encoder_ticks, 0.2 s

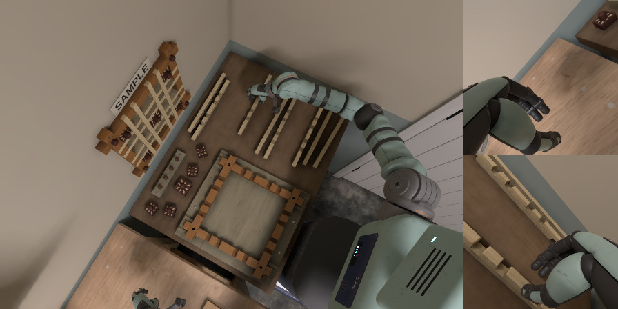R joints 32 56 -17 81 72 -71 32, 573 -425 50, 0 0 -100, 100 1 0, 20, tips 13 23 104, 18 55 106, 3 56 106. L joints 36 65 -24 100 75 -80 55, 546 358 110, 0 0 -100, -100 0 0, 25, tips 12 -20 104, 18 -58 105, 4 -58 105. Torso joints 269. Base. Camera 410 89 1091, 13 -25 -96, -88 -48 0
2416,2691,1859,2975,2868,1240,2411,20,13,23,104,18,55,106,3,56,106,2460,2790,1770,3189,2904,1139,2679,25,12,-20,104,18,-58,105,4,-58,105,269,0,0,2048

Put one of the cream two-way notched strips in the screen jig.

2415,2689,1859,2972,2863,1245,2409,21,13,23,105,18,55,106,3,56,106,2460,2790,1770,3189,2904,1139,2679,25,12,-20,104,17,-58,105,4,-58,105,269,0,0,2048
